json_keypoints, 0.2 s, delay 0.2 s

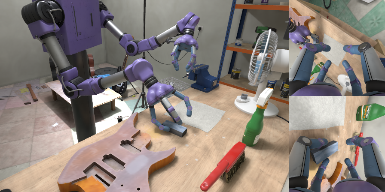R 734 -328 57, 69 -27 -67, 19 -83 53, 89, tips 0 -54 179, 54 0 179, 0 54 179, -54 0 179. L 690 24 178, 0 -54 -84, -70 60 -38, 64, tips 0 42 179, 42 0 179, 0 -42 179, -42 0 179. Camera 808 -1003 504, -28 85 -45, 95 32 2
{"right": {"points": [650.8, -295.8, 137.2, 723.5, -282.7, 28.1, 744.2, -372.8, 85.4], "thumb": [0.0, -54.2, 178.8], "index": [53.8, 0.0, 178.7], "middle": [0.0, 54.1, 178.7], "ring": [-53.7, 0.0, 178.7]}, "left": {"points": [689.8, 88.9, 279.1, 660.0, 49.3, 162.0, 719.4, -1.0, 194.2], "thumb": [0.0, 41.9, 178.9], "index": [41.7, 0.0, 178.7], "middle": [0.0, -41.9, 179.1], "ring": [-41.9, -0.1, 179.1]}}

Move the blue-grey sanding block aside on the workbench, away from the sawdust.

{"right": {"points": [654.4, -297.2, 127.1, 727.2, -284.1, 18.1, 748.0, -374.2, 75.4], "thumb": [0.0, -53.9, 178.6], "index": [53.9, 0.0, 178.8], "middle": [0.0, 54.5, 178.8], "ring": [-54.0, 0.0, 178.8]}, "left": {"points": [689.9, 89.0, 279.1, 660.1, 49.3, 162.0, 719.4, -0.9, 194.2], "thumb": [0.0, 42.0, 179.3], "index": [42.1, 0.0, 179.3], "middle": [0.0, -41.7, 179.3], "ring": [-41.7, 0.0, 179.3]}}
